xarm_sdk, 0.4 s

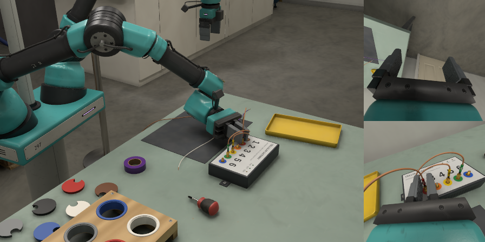R 828 -30 63, 89 -43 -12, -44 -90 -1, 13. L 534 441 201, 0 0 -100, 0 100 0, 94. Camera 1148 -1066 684, -39 79 -47, 90 43 -2
right.set_servo_cartesian([827.7, -30.2, 63.5, -177.4, -83.3, -28.6])
right.set_gripper_position(119)
left.set_servo_cartesian([534.0, 441.4, 201.2, -180.0, 0.0, -180.0])
left.set_gripper_position(850)

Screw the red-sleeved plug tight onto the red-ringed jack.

right.set_servo_cartesian([826.6, -32.1, 63.5, -177.8, -83.4, 3.8])
left.set_servo_cartesian([534.2, 441.0, 201.1, -180.0, 0.0, -180.0])
